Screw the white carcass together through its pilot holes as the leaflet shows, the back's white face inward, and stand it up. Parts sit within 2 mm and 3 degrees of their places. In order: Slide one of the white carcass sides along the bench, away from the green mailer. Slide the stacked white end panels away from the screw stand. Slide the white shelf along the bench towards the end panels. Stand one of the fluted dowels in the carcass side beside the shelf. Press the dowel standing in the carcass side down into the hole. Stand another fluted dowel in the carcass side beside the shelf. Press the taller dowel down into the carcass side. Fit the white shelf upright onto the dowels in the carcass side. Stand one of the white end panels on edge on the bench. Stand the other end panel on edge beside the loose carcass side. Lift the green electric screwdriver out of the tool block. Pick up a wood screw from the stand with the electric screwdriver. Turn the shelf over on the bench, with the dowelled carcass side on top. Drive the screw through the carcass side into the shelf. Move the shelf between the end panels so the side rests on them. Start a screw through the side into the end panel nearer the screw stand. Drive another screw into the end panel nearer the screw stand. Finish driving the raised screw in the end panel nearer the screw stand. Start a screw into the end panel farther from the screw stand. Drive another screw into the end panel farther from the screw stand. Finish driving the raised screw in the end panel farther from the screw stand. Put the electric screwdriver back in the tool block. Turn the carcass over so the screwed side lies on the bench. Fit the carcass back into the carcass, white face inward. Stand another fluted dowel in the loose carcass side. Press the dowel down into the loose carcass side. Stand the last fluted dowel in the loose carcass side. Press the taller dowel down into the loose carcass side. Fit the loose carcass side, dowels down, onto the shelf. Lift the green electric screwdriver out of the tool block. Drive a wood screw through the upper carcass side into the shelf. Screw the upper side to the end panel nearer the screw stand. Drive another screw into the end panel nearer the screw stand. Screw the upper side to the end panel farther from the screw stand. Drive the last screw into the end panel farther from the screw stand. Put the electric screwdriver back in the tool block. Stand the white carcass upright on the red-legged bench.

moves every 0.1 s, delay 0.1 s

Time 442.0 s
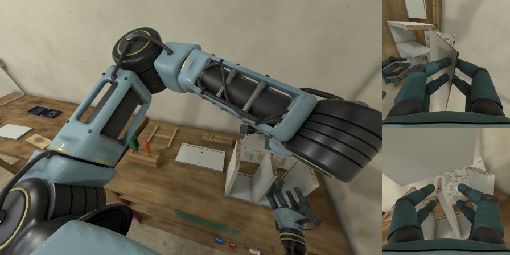C543 R584625308533502594590530467040t518472631i519528631m481528631r481472631e612590206 L556565318530565570512424564000t518513629i519502626m481499627r481511629e480525325 E534543

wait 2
L498499499500500499500
hold
Lt500466476i500537460m500541448
L499499499501500497500
L499499499503499496500
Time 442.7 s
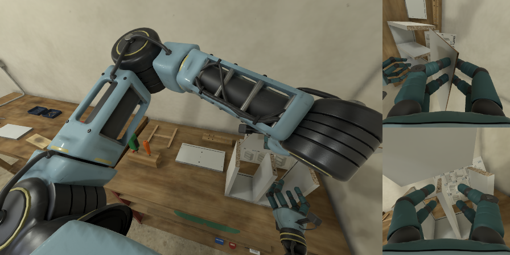C543 R584625308533502594590530467040t518472631i519528631m481528631r481472631e612590206 L556565318530565570512425565000t518513629i519501626m481499627r481511629e479525326 E534543

L500498499504499494500
L500498499505498493500
Lt501466476i500537462
L499499499503499496500
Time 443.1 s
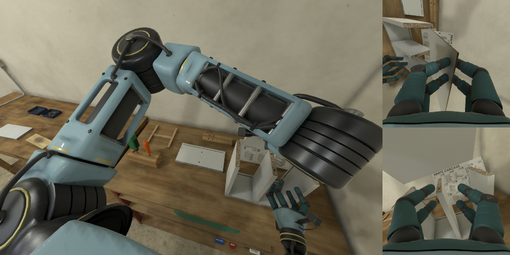C543 R584625308533502594590530467040t518472631i519528631m481528631r481472631e612590206 L557565318532561573507422562000t518513629i519501626m481499627r481511629e479525325 E534543

L499499499
hold
hold
hold
L499502501
